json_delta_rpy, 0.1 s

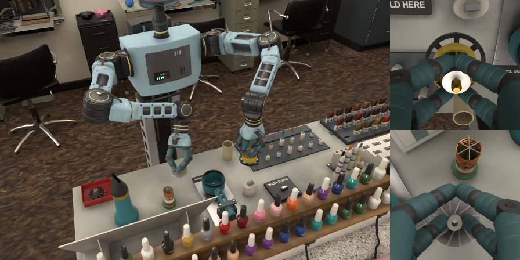R 442 -121 115, 44 -33 -84, -59 -81 1, 0, tips 19 -5 131, 19 7 131, -19 13 131, -19 -14 131. L 530 142 157, 0 0 -100, -10 -100 0, 0, tips 20 5 128, 19 -7 129, -19 -9 129, -19 10 130. Base. Camera 1233 -399 929, -72 33 -61, 44 90 -4

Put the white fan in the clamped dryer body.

{"right": {"position": {"x": 11.3, "y": 14.8, "z": 4.5}, "rotation": {"roll": -0.1, "pitch": 0.0, "yaw": 3.9}, "index": {"index_x": 0.0, "index_y": 1.0, "index_z": -0.6}}}
